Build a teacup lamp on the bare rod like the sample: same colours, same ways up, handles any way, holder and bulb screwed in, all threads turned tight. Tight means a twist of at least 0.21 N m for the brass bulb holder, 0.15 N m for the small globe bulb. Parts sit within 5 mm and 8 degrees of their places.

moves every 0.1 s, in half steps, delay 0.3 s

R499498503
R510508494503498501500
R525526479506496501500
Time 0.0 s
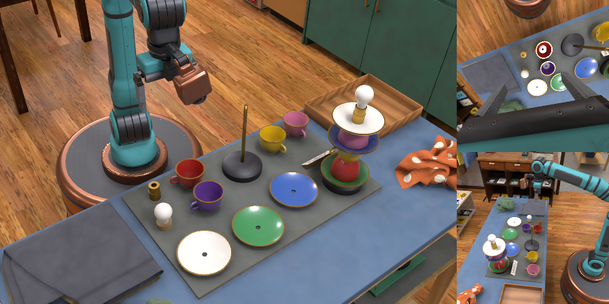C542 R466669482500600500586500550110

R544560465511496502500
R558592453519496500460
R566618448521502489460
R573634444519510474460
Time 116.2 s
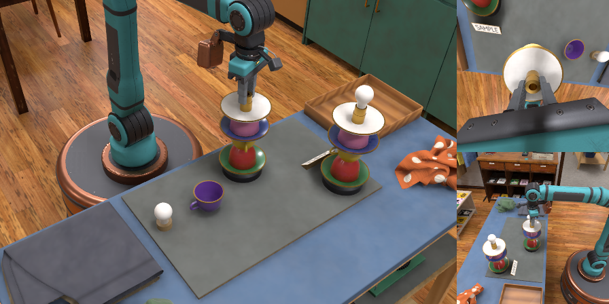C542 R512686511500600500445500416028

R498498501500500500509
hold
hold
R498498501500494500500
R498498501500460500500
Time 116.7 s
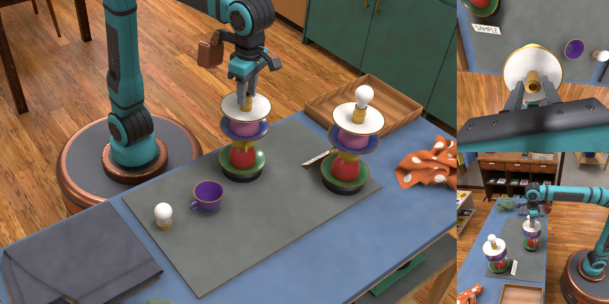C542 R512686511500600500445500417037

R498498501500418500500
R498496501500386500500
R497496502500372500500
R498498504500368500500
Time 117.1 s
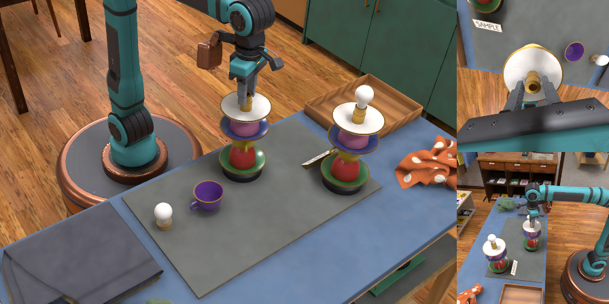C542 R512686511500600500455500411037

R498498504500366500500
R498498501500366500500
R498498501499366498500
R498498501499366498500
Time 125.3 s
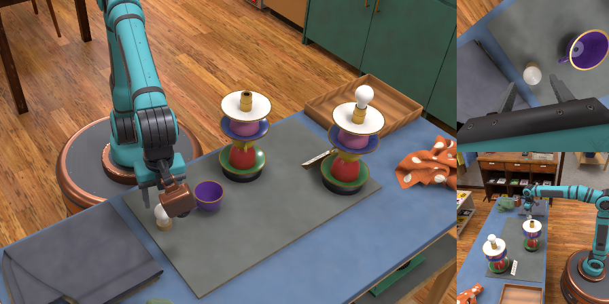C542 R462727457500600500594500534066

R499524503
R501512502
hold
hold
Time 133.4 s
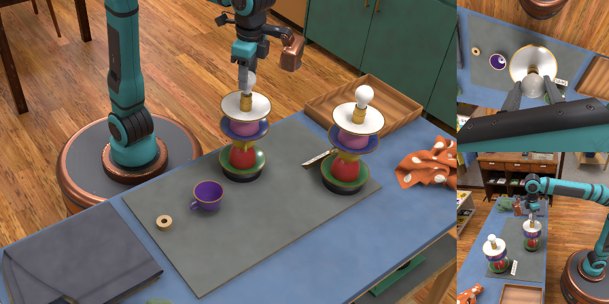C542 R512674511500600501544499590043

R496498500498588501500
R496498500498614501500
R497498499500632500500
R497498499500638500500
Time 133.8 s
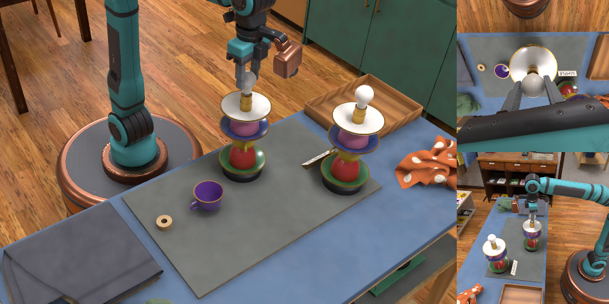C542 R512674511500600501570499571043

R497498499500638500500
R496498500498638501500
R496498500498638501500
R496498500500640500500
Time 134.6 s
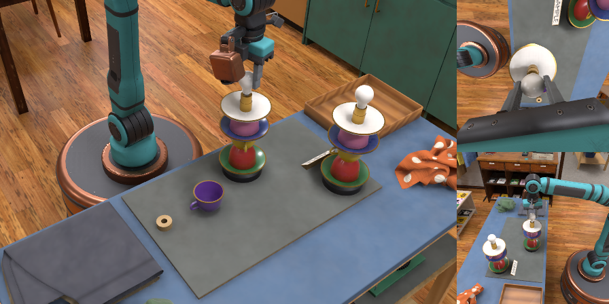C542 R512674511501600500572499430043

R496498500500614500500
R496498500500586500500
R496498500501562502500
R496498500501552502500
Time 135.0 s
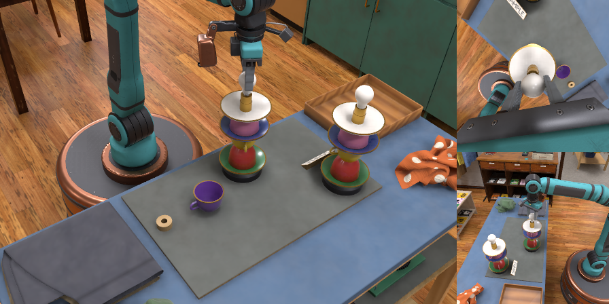C542 R512674511501600500500500400043

R496498500500548500500
R496498500500546500500
R496498500500538500500
hold
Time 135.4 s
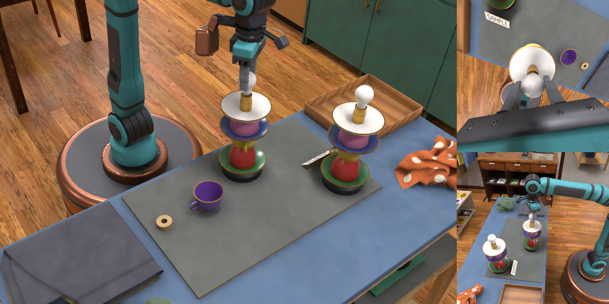C542 R512674511500600500462500408043

hold
hold
hold
R498498501
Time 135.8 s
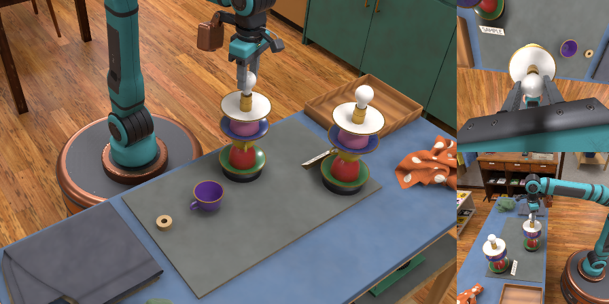C542 R512674511500600500445500417043

hold
hold
hold
R497498502500500500510
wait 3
R498496501500496500500
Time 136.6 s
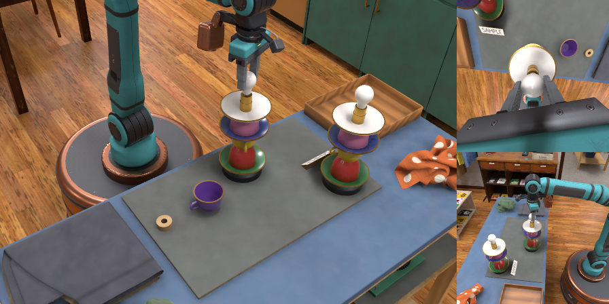C542 R512674511500600500444500417045

R498496501500462500500
R496498500500418500500
R496498500500382500500
R497498502500366500500
R498498501500360500500
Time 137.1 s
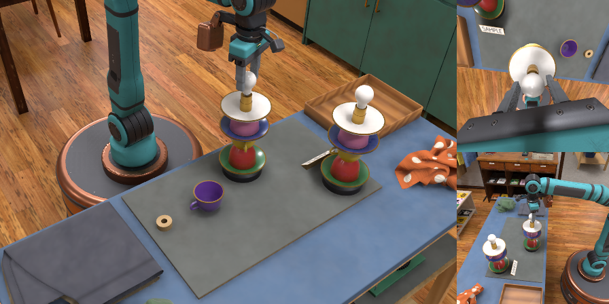C542 R512674511500600500449500414053

R499498503500358500500
R498498501500358500500
R497498502499358498500
R497498502499358498500
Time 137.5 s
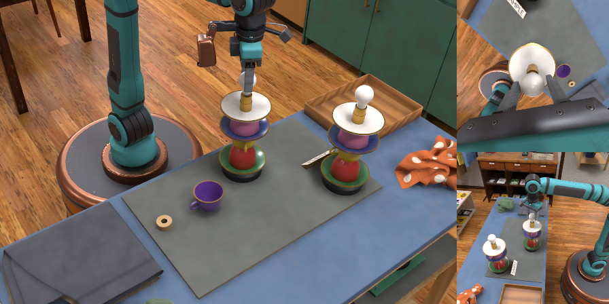C542 R512674511500600500519500402053

R497496502500358500500
R498496501500358500500
R498498501500358500500
R498498501500358500500
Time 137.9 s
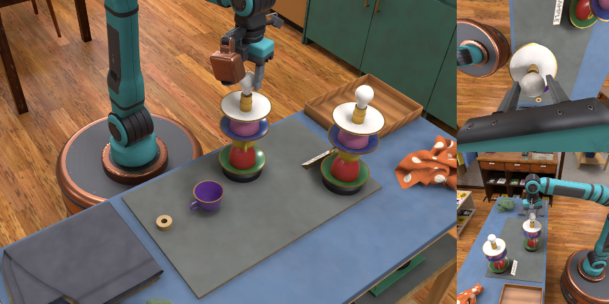C542 R512674511500600500585500448053

R498498501500360500500
R498498501502360499500
R498498501502358499500
R497498502502358499500
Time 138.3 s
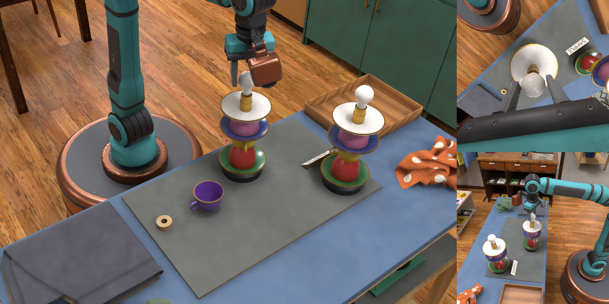C542 R512674511499600500596500528053

R497496502499358498500
R497496502500358500500
R498498501500358500500
R498498501500358500500
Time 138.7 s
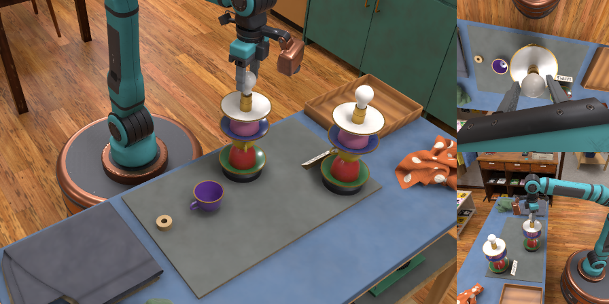C542 R512674511499600500544500590053

R498498501502360499500
R498498501502360499500
R498498501500358500500
R498498501500358500500
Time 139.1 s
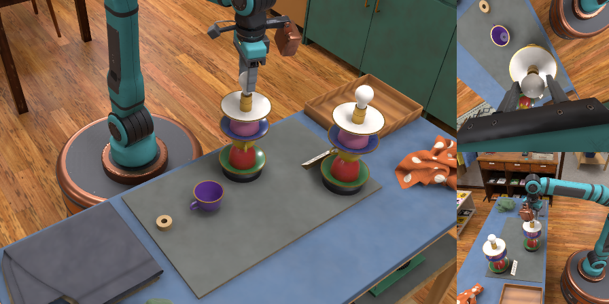C542 R512674511499600500463500593053

R498496501500358500500
R498498501500358500500
R498498501500362500500
R498498501500396500500
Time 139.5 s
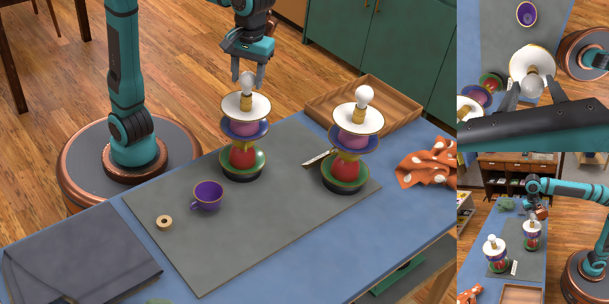C542 R512674511500600500406500535053

R498496501498440501486
R498498501
hold
R497498502500500500500
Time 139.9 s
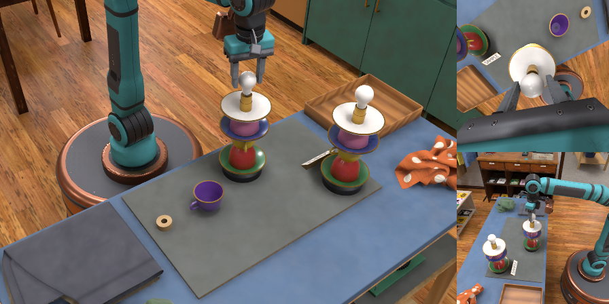C542 R512674511500600500409500459053

R496498500500504500500
R496498500500538500500
R496498500500584500500
R496498500500620500500
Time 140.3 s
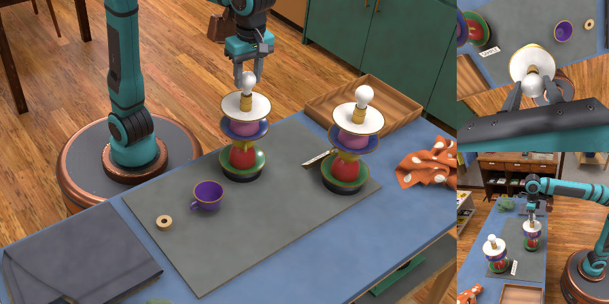C542 R512674511500600499414500450043

R497498502500636500500
R497498502500642500500
R497498502500642500500
R496498500500618500500
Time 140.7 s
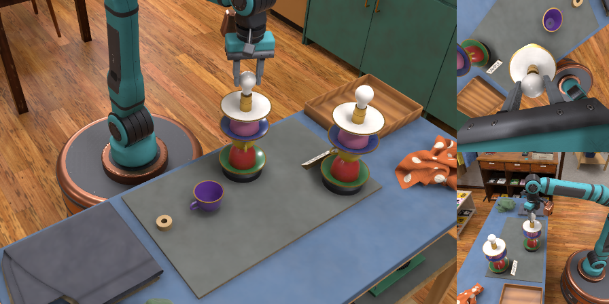C542 R512674511500600500401500484043

R496498500500588500500
R496498500500564500500
R497498502500554500500
R497498502500550500500
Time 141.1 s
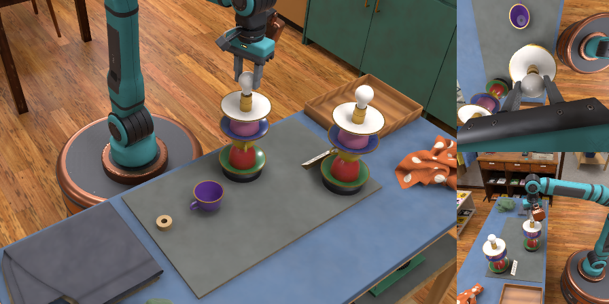C542 R512674511500600500423500564043

R497498502500550500500
R497498502500570500500
R497498502500598500500
R497498502500624500500
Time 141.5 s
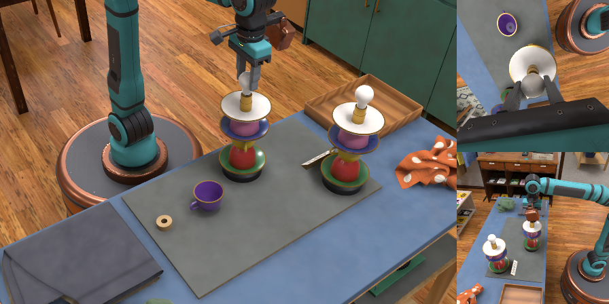C542 R512674511500600500444500583043

R496498500500636500500
R496498500500642500500
R496498500500642500500
R498498501500644500500
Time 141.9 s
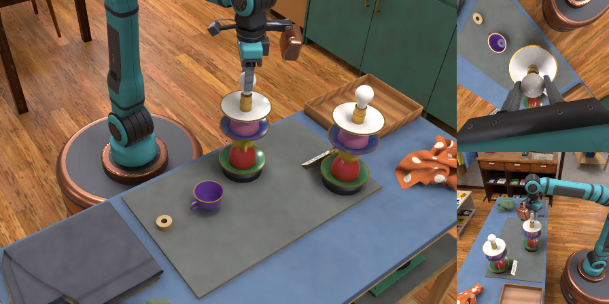C542 R512674511500600500502500600043

R498498501500644500500
R497498499500642500500
R496498500500642500500
R496498500500642500500
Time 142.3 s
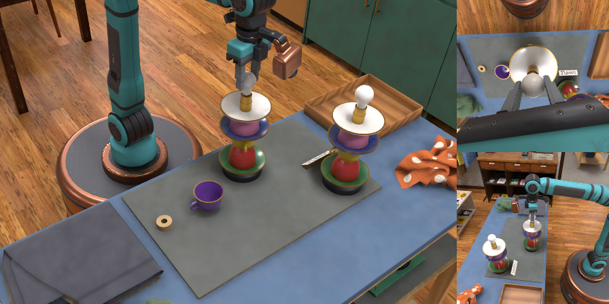C542 R512675511500600501575500566043

R496498500500642500500
R497498499500642500500
R497498499500642500500
R496498500500642500500
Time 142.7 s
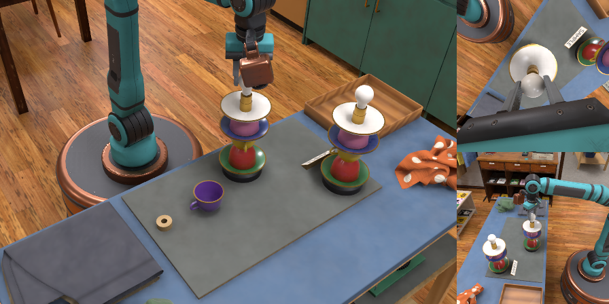C542 R512675511500600501599500489043

R496498500498642501500
R496498500501640502500
R496498500501640502500
R496498500500642500500
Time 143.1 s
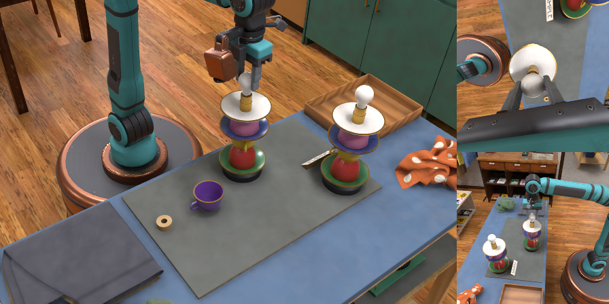C542 R512675511501600500558500419043

R496498500500640500500
R496498500500610500500
R496498500501564502500
hold
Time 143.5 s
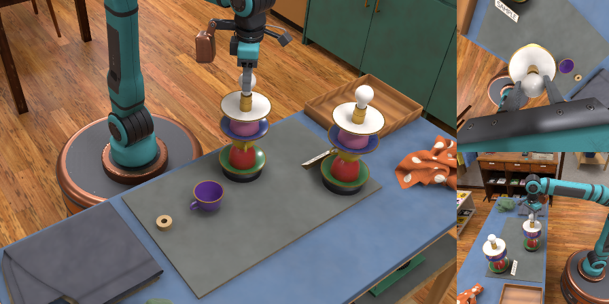C542 R512675511501600500480500402043

hold
hold
hold
R498498501500500500500
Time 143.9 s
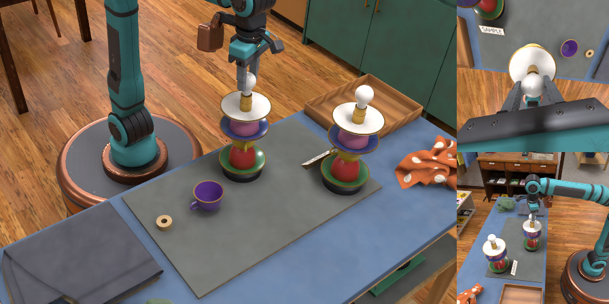C542 R512675511500600500445500417043

hold
hold
hold
R497498502500500500510
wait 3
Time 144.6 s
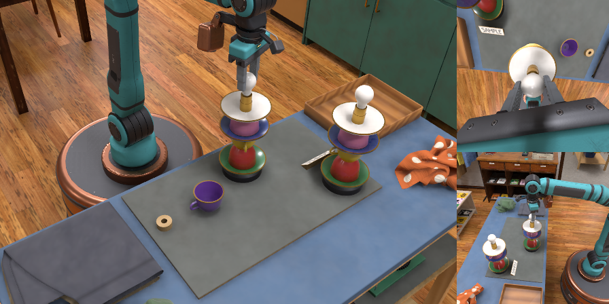C542 R512675511500600500444500417043

R498496501500492500500
R498498501499454498500
R497498499499412498500
R496498500500380500500
R497498502500366500500
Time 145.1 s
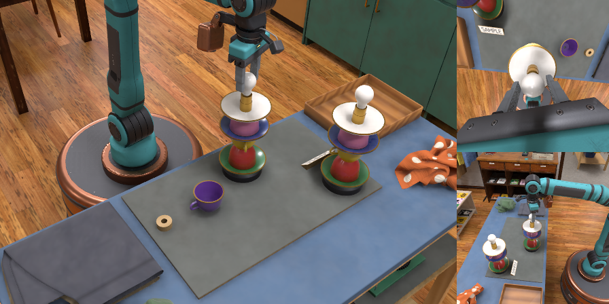C542 R512675511500600500445500417053

R498498501500360500500
R499498503500358500500
R498496501500358500500
R497498502499358498500
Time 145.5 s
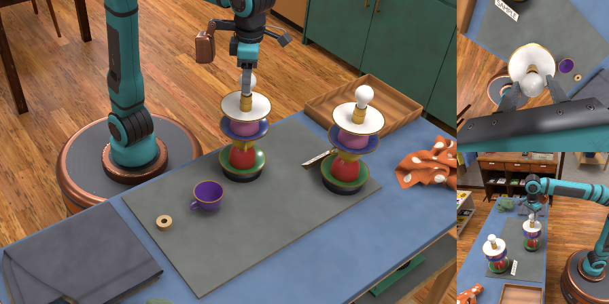C542 R512675511500600500501500400053

R497498502499358498500
R497498502499358498500
R498498501500360500500
R498498501500360500500
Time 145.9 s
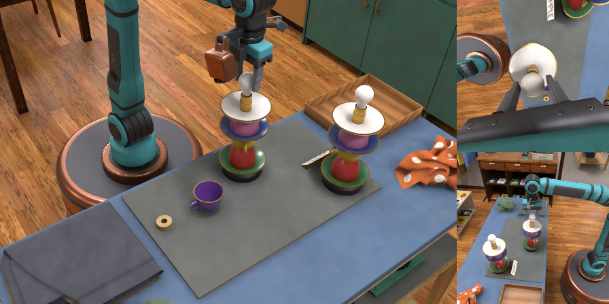C542 R512675511500600501575500433053

R498498501500358500500
R497496502500358500500
R497496502500358500500
R498498501500358500500
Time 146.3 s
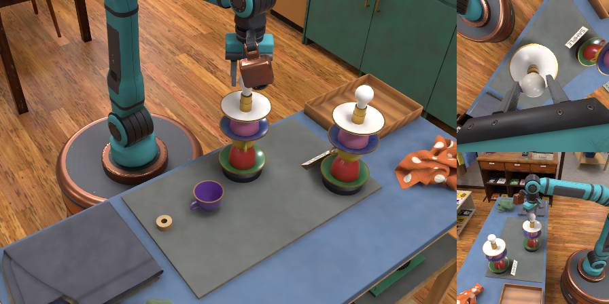C542 R512675511500600501599500510053

R498498501502358499500
R498498501502358499500
R498498501502360499500
R498498501500360500500
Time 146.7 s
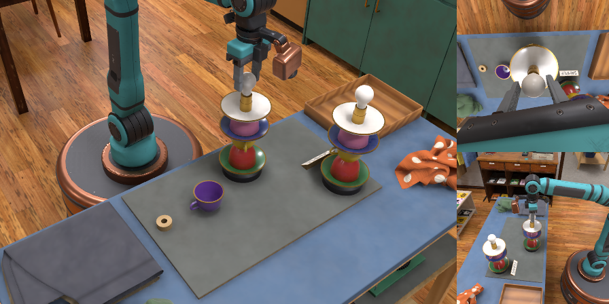C542 R512675511499600500559501581053

R498498501500358500500
R498498501500358500500
R498496501502358499500
R498496501502358499500
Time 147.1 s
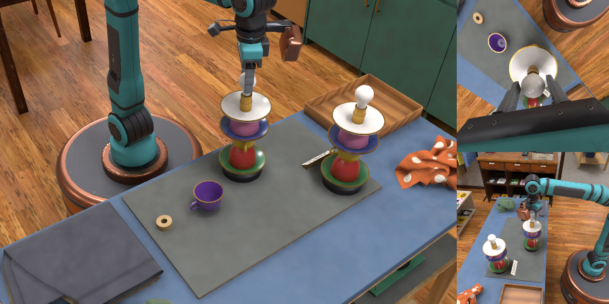C542 R512675511499600500481500598053

R498498501500358500500
R498498501500358500500
R497498502500358500500
R498498501500364500500
